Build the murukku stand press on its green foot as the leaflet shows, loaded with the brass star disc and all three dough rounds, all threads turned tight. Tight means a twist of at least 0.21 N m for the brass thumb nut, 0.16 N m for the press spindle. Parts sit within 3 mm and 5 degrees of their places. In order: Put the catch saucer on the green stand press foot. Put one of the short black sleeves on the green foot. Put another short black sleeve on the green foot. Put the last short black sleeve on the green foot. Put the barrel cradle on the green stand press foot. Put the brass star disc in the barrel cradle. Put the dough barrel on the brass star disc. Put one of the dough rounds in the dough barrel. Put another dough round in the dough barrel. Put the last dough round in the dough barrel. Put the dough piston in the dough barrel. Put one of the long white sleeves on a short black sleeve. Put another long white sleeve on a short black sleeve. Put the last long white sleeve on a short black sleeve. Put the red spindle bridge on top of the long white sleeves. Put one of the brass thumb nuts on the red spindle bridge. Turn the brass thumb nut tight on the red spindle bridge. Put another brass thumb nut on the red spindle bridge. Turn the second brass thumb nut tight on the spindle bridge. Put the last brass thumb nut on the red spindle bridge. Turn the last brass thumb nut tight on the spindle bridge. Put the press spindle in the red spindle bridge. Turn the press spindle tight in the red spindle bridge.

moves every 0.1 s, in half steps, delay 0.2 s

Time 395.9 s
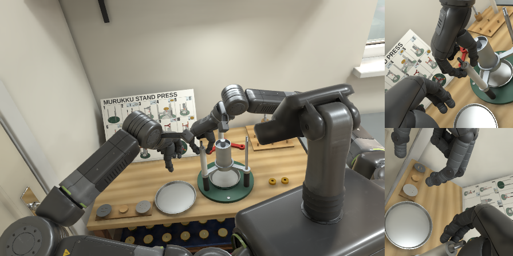C535 R489649422498600502403497523021t514530624i523564625m506567625r490542556l478541551e588623429 L467637399500600500477500403044t515483624i523424625m506424625r490460566l478461559e412609317

Rm501500500l501499504
Rm500499500
Rm500499500r500500502l500500502
Rr500500502
Rr500500502l500500502
Rr500500502
Rr500500502l501500502
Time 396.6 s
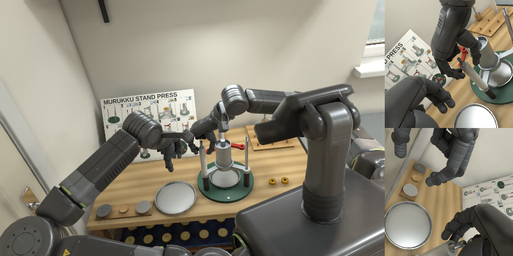C535 R489649422498600502403497523029t515525624i523569625m506569625r490540564l478540558e588623429 L467637399500600500477500403044t515483624i523424625m506424625r490460566l478461559e412609317

R503484499t500497500i500503500m500503500
R503462499
R503440499
R504428499
R517432512t500499500
R537450528
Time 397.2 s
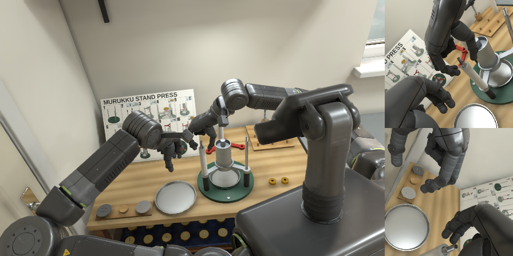C535 R489640422498600502403497523035t515522624i523572625m506572625r490540566l479539559e587618429 L467637399500600500477500403044t515483624i523424625m506424625r490460566l478461559e412609317

R558470548
R573482561e562504503
R582492567e569508501
R583500570501500498500e568514498
R584508568e564520497
